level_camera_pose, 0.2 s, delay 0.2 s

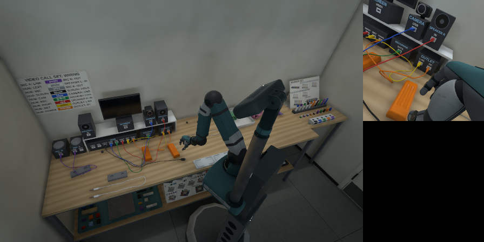R 41 1134 1008, -33 94 -1, -36 -12 93, 21, tips 15 22 124, 15 72 125, 6 43 74. Base. Camera 1282, 2 66 75, 100 -3 0
R510783502467594499464488593021t500500500i500500500m500500500 B500500500

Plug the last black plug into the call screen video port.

R523801501456590497491499600021
